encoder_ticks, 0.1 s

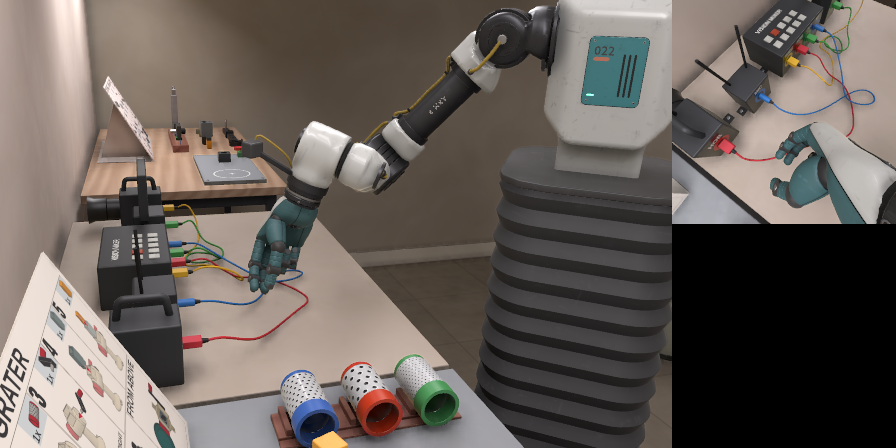R joints -2 41 114 22 -101 153, 406 -458 118, 60 12 -79, -53 -68 -51, 25, tips 15 27 124, 24 67 126, 6 67 125, -10 40 66, -21 39 60. Torso joints 417. Base. Camera 1167 -45 503, -88 -35 -32, -38 93 4
2030,2518,3340,2304,902,3783,25,15,27,124,24,67,126,6,67,125,-10,40,66,-21,39,60,417,0,0,2048

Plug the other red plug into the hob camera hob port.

done
